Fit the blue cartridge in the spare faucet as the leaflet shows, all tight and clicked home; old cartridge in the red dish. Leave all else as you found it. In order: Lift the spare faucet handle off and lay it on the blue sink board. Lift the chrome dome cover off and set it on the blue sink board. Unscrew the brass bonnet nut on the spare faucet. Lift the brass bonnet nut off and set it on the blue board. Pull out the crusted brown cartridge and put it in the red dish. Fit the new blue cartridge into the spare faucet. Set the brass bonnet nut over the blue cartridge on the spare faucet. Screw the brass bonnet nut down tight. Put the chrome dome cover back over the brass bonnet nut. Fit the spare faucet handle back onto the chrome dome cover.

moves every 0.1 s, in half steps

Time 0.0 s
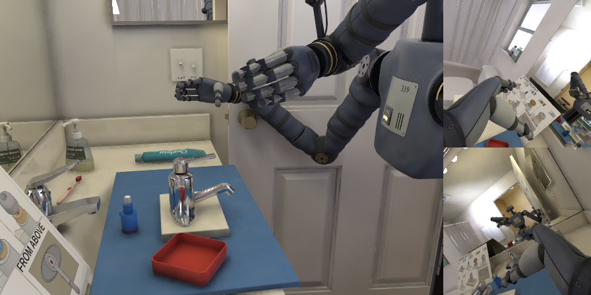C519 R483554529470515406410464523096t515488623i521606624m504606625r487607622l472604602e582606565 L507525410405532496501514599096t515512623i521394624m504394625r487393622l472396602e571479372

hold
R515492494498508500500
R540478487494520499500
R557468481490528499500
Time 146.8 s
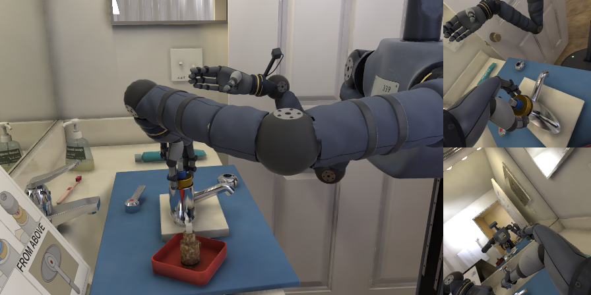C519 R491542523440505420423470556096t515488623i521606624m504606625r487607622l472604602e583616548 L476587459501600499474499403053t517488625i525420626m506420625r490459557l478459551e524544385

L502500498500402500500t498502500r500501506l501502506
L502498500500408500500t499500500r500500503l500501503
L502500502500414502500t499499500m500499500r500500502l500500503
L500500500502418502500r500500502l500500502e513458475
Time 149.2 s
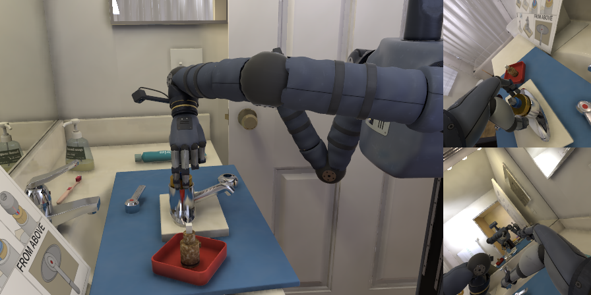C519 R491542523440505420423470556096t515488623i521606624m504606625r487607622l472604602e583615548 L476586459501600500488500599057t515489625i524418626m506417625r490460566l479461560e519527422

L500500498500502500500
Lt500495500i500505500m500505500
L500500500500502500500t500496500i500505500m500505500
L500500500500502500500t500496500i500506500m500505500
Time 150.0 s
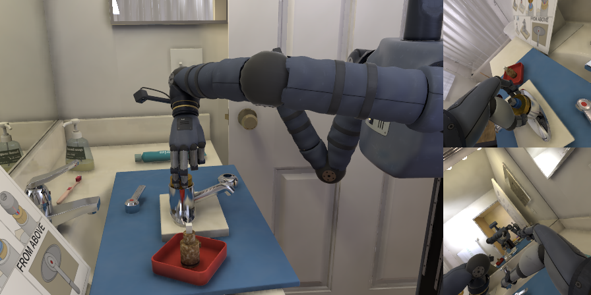C519 R491542523440505420423470556096t515488623i521606624m504606625r487607622l472604602e583615548 L476587459501600500493500600044t516482624i524423625m506423625r490460566l479460559e519527421

L500498500500540500500t500485498i499510499m500509498e501482476
L500498500500568500500t500485497i499511498m500510497r500500497l501500497e507452463
L500500500502594500500m500509498r500500497
L500500500502608500500t501485497l501500498
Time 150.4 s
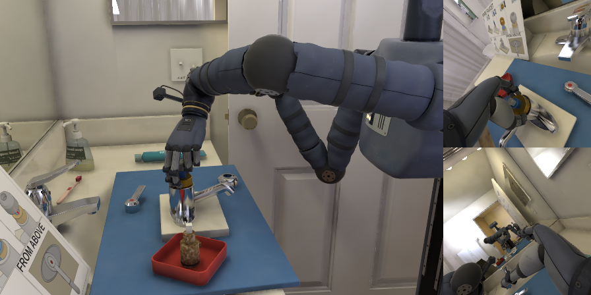C519 R491542523440505420423470556096t515488623i521606624m504606625r487607622l472604602e583616548 L476587459501600500541500591042t515482624i524425625m506425625r490460562l479460556e520519412

L500500500502610500500i500509499r500500497l500500498
L500500500500610500500
L500500502500610500500i499508499r500499497l500500498e522490404
L500500502502610500500
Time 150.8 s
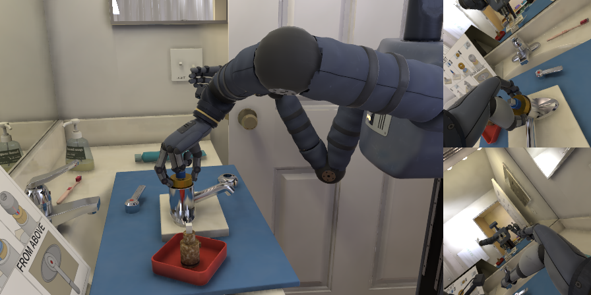C519 R491542523440505420423470556096t515488623i521606624m504606625r487607622l472604602e583616548 L476587459501600500595499531042t515482624i524426626m506425625r491460559l479460554e524516393

L500500500502608500500l500499498e528510411
L500500500502600500500r499499498
L500500500502592500500
L500500500502584500500e517514460
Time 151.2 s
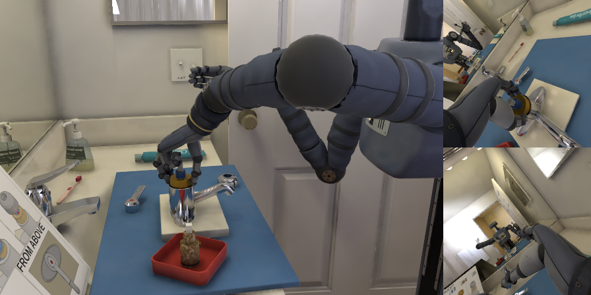C519 R491542523440505420423470556096t515488623i521606624m504606625r487607622l472604602e583616548 L476587459501600500590499457042t515482624i524426626m506425625r490459557l479459552e529519376

L500500500502576500500r500498499l500499499
L500500500500570500500
L498500502500570500500
L498500502502574500500e490576499
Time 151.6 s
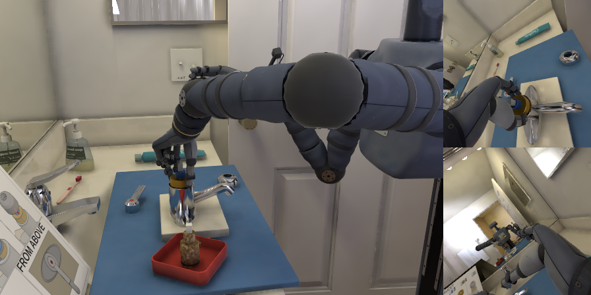C519 R491542523440505420423470556096t515488623i521606624m504606625r487607622l472604602e583616548 L476587459501600500555499417042t515483624i524426626m506426625r490457556l478458551e530525372

L500498502502576500500e485598508
L500500500500582500500e482598532
L498500500500594500500
L500500500500604500500
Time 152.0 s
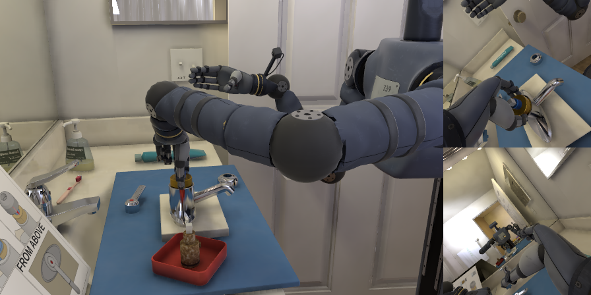C519 R491542523440506420423469556096t515488623i521606624m504606625r487607622l472604602e583616548 L476587459501600500496500400042t517483624i524426626m506426625r490457556l478458551e526543379

L500500502500608500500
L500500502500594500500
L500498502500552500500
Lt496483497m500506498
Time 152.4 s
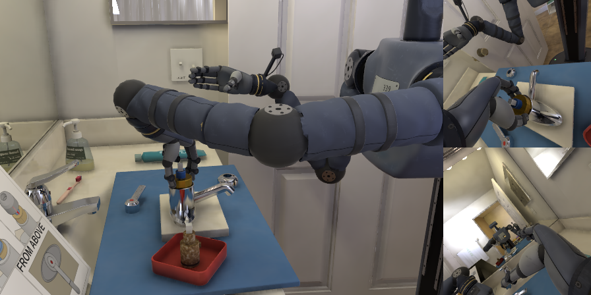C519 R491542523440505420423470556096t515488623i521606624m504606625r487607622l472604602e583616548 L476587459501600501439501421042t519483624i524426626m506427625r490457556l478458551e521544396

L502498500498504500500
hold
Lt495484497
hold
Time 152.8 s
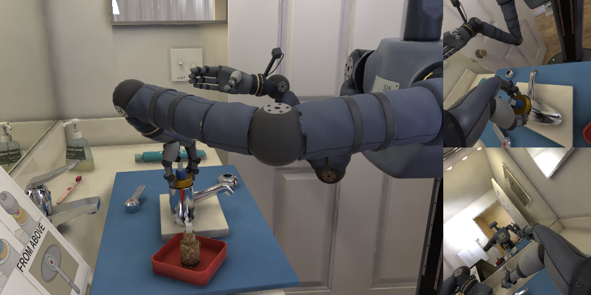C519 R491542523440505420423470556096t515488623i521606624m504606625r487607622l472604602e583616548 L476587459501600501438501421042t518482624i524426626m505426625r490457556l478458551e520544397

Lt495486498i500507499m501505499
L500498500500498500500t498494499i500503499m500502499
L500500502500496500500t501500500i500499500m500499500
L500500500500490500500t501502500i499498500m500498500
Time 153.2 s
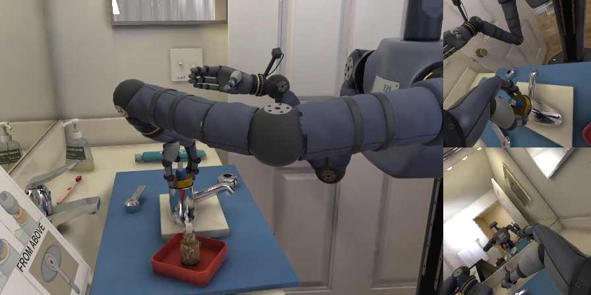C519 R491542523440505420423470556096t515488623i521606624m504606625r487607622l472604602e583616548 L476587459501600501440501420043t518484624i524425625m505426625r490457556l478458551e521544396

L500498500500482500500t500503500i499497500m500497500e503494480
L500500500498454500500t500503500i500496500m500496500
L500500498498424500500t499506500i500493500m500493500r500502504l500501503
L502502496500406500500t498504500i500495500r500501504e532498409
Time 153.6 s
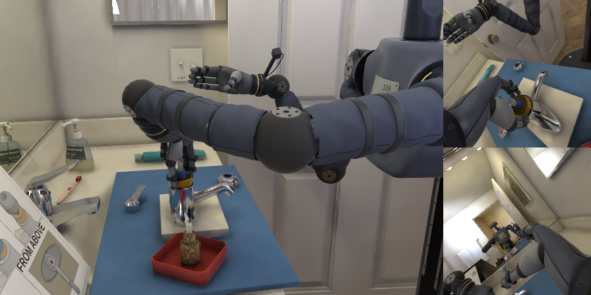C519 R491542523440505420423470556096t515488623i521606624m504606625r487607622l472604602e583615548 L476587459501600499469500405052t518488624i524420626m505421625r490458556l478459551e523544386

L502500498500402500500t498502500m501496500r500502507l501502506
L502498500502408500500m501499500
L502500502502414502500t499499500r500500504l500500503
L500500500500418502500r500500502l500500502e516460470
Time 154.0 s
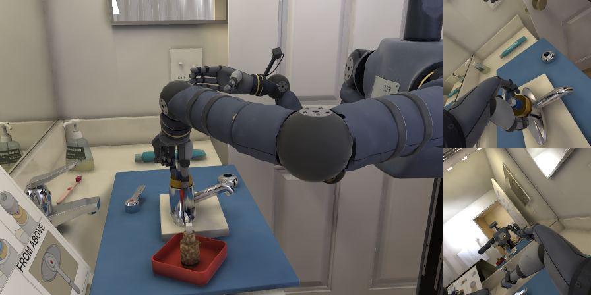C519 R491542523440505420423470556096t515488623i521606624m504606625r487607622l472604602e583616548 L476587459500600500537500407058t516490624i523417626m506417625r490459563l479460557e530540372

L500500500500420500500r500500502l500500502
L500498500500420498500e500480500
L502500502500418500500r500500502
L500500502500412500500
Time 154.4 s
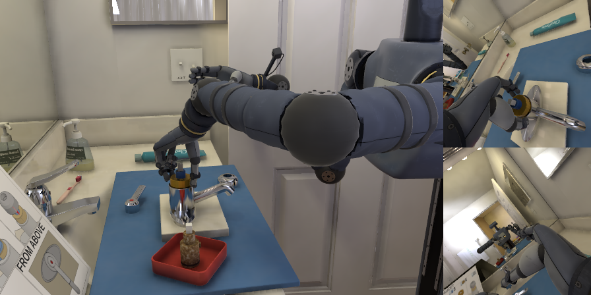C519 R491542523440505420423470556096t515488623i521606624m504606625r487607622l472604602e583616548 L476587459501600500583499445057t515489624i523417626m506417625r490459565l478461559e530534372

L500500500500408500500
L500500500500404500500
L500500500498402500500e468492579
L498500502498402500500
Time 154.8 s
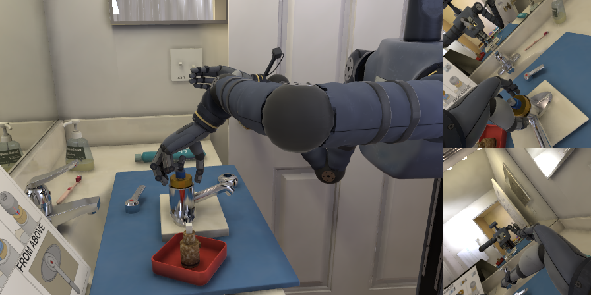C519 R491542523440505420423470556096t515488623i521606624m504606625r487607622l472604602e583616548 L476587459500600501599499512057t515489624i523417626m506417625r490459566l478460559e524533384

L500498502498430500500
L502500500498468498500
L502500496498492498500
hold
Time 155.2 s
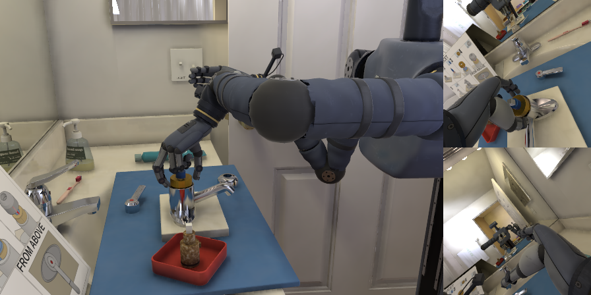C519 R491542523440505420423470556096t515488623i521606624m504606625r487607622l472604602e583616548 L476587459500600501591499542057t515489624i523417626m506417625r490459566l478460559e521534392

hold
L500502502
Lt500495500i500505500m500505500
hold
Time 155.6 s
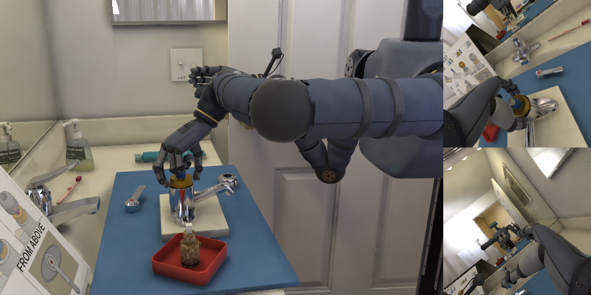C519 R491542523440505420423470556096t515488623i521606624m504606625r487607622l472604602e583616548 L476587459501600500591499542055t515488625i523418626m506418625r490459566l478460559e521534392

L500500498500502500500m500505500
Lt500496500i500505500m500505500
Lt499496500i500505500m500505500
L500500500500502500500i500505500m500502500
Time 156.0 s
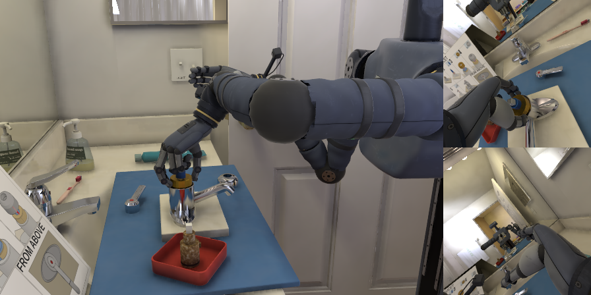C519 R491542523440505420423470556096t515488623i521606624m504606625r487607622l472604602e583616548 L476587459500600500591499541045t515484625i523424626m506424625r490459566l478460559e521534392

L500500500500504500500t500498500i500502500
L502500500500506500500t501487498i500506499m500506499r500500498l500500499
L502500500500508500500t502476495i499511498m500511497r500500497l501500497
L500500500500514500500t502471492i499515496m500514495
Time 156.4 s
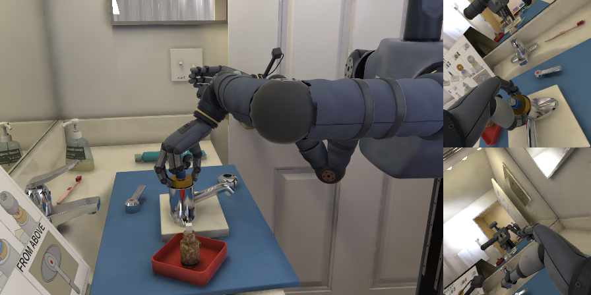C519 R491542523440505420423470556096t515488623i521606624m504606625r487607622l472604602e583616548 L476587459500600500593500537042t516482625i524425626m506425625r490459565l479460558e522534391

L500500500500520500500t501472493r500500497e507490481
Re500500500 L500498500500524500500t500471492i499516496m500515495r500500497l500500498
L500498502500524500500t498471492m500515496l500500498
L500498502500524500500r500500497l500499498
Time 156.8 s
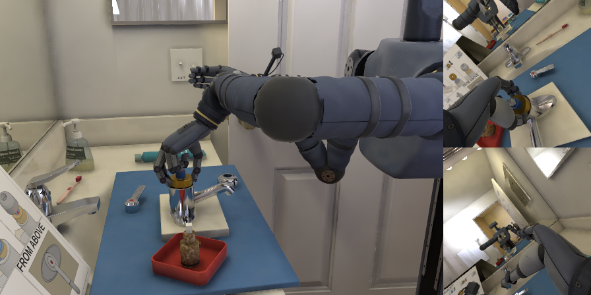C519 R491542523440505420423470556096t515488623i521606624m504606625r487607622l472604602e583616548 L476587459501600500597499522041t519482624i524427625m506426625r490459561l479460555e523532387

L500498500500524500500
L500500500502524500500t497471492r500500497l500499498
L500500500502524500500
L500498500500524500500
